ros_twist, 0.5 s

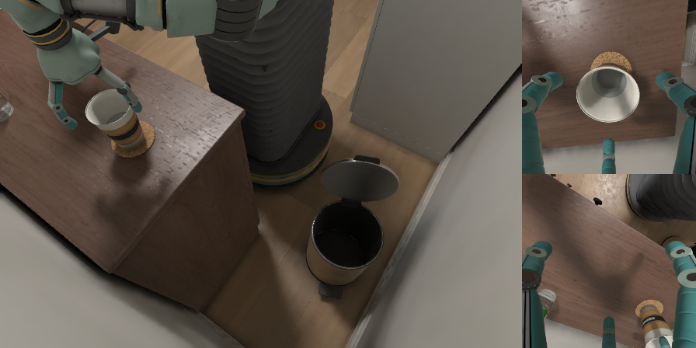R 449 -218 1028, 0 0 -100, 0 100 0, 142, tips 0 -82 147, 71 41 147, -71 41 147. L 592 31 1002, -3 -3 -100, -33 94 -2, 124, tips 0 70 147, 60 -35 147, -61 -35 147. Camera 750 545 1480, -35 -31 -88, -56 82 -6

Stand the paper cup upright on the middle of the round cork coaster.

right_twist: {linear: {x: 0.000, y: 0.000, z: 0.000}, angular: {x: 0.00, y: 0.00, z: 0.00}}
right_gripper: {position: 0.142}
right_thumb: {thumb_x: 0.000, thumb_y: 0.000, thumb_z: 0.000}
right_index: {index_x: 0.000, index_y: 0.000, index_z: 0.000}
right_middle: {middle_x: 0.000, middle_y: 0.000, middle_z: 0.000}
left_twist: {linear: {x: 0.000, y: 0.040, z: 0.079}, angular: {x: 0.00, y: 0.00, z: 0.00}}
left_gripper: {position: 0.125}
left_thumb: {thumb_x: 0.000, thumb_y: 0.000, thumb_z: 0.000}
left_index: {index_x: 0.000, index_y: 0.000, index_z: 0.000}
left_middle: {middle_x: 0.000, middle_y: 0.000, middle_z: 0.000}
